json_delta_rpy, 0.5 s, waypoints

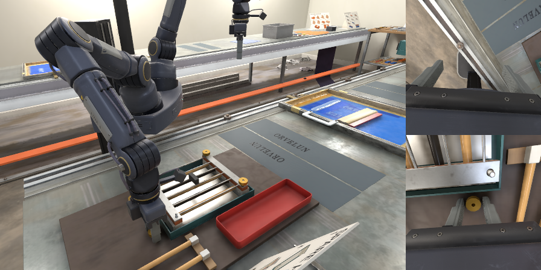R 240 -642 25, 0 0 -100, 65 -76 0, 34. L 442 57 330, 0 0 -100, 0 -100 0, 110. Base. Camera 440 -1064 544, -13 87 -48, 99 13 -3

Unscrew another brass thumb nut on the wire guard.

{"right": {"position": {"x": 6.1, "y": 4.9, "z": 82.3}, "rotation": {"roll": -0.1, "pitch": 0.0, "yaw": -6.5}, "grip": 0.35}, "left": {"position": {"x": 0.0, "y": -0.2, "z": 0.1}, "rotation": {"roll": 0.0, "pitch": -0.1, "yaw": 0.0}}}
